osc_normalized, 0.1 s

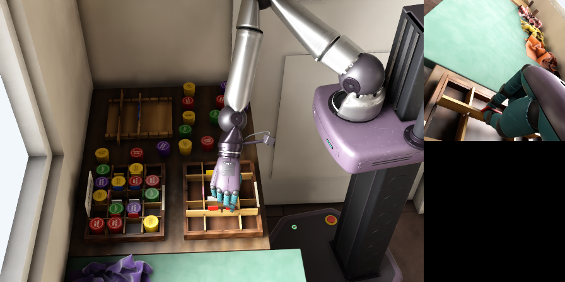R 429 124 69, 4 16 -99, 34 93 16, 0, tips 16 40 124, 17 52 126, 7 45 63, -10 43 56, -22 42 50. Base. Camera 687 1018 1287, -15 -68 -72, -98 22 0

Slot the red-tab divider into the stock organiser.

[-0.003, 0.002, -0.011, 0.000, 0.000, 0.000, 1.00, 0.000, 0.000, 0.000, 0.000, 0.000, 0.000, 0.000, 0.000, 0.000, 0.000, 0.000, 0.000, 0.000, 0.000, 0.000, 0.000, 0.000, 0.000]
